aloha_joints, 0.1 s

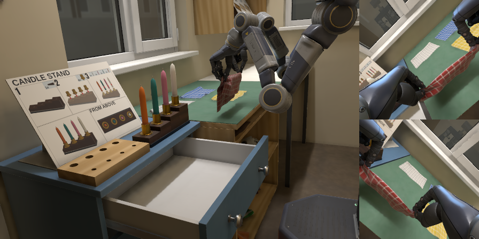R joints 14 45 -48 115 16 -112 40, 461 -65 924, 0 0 -100, 100 9 0, 0, tips 12 36 123, 23 45 124, 7 47 124, -10 43 56, -22 42 51. L joints 22 39 -35 117 21 -109 16, 471 136 924, 0 0 -100, -98 21 0, 0, tips 17 -39 123, 25 -51 126, 5 -47 123, -10 -43 56, -22 -42 51. Torso joints 505. Base. Camera 100 1282 1121, 43 -85 -29, -90 -43 -8
[0.384, 0.675, -0.608, 2.041, 0.369, -1.904, 0.279, 0.00, 0.017, -0.039, 0.123, 0.025, -0.051, 0.126, 0.005, -0.047, 0.123, -0.010, -0.043, 0.056, -0.022, -0.042, 0.051, 0.253, 0.793, -0.835, 2.010, 0.287, -1.949, 0.690, 0.00, 0.012, 0.036, 0.123, 0.023, 0.045, 0.124, 0.007, 0.047, 0.124, -0.010, 0.043, 0.056, -0.022, 0.042, 0.051, 0.505, 0.000, 0.000, 0.000]

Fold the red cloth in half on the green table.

[0.387, 0.673, -0.607, 2.044, 0.368, -1.905, 0.276, 0.00, 0.019, -0.067, 0.110, 0.018, -0.033, 0.118, 0.005, -0.037, 0.118, -0.010, -0.043, 0.055, -0.021, -0.042, 0.051, 0.256, 0.791, -0.836, 2.013, 0.286, -1.949, 0.686, 0.00, 0.018, 0.065, 0.110, 0.018, 0.033, 0.118, 0.004, 0.035, 0.117, -0.010, 0.044, 0.056, -0.021, 0.041, 0.051, 0.505, 0.000, 0.000, 0.000]
